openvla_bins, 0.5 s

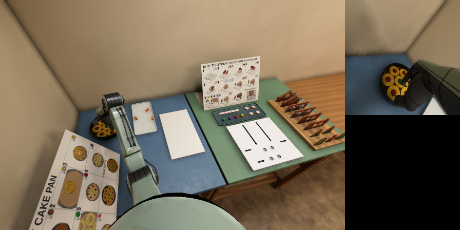R -352 58 858, 1 70 72, -75 -47 47, 19, tips 19 29 148, 20 83 150, 8 53 90, -13 48 80. Base. Camera 766, 0 -67 -74

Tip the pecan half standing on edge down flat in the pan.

136 124 131 136 186 171 44 128 128 128 128 128 128 128 128 128 128 128 128 128 128 128
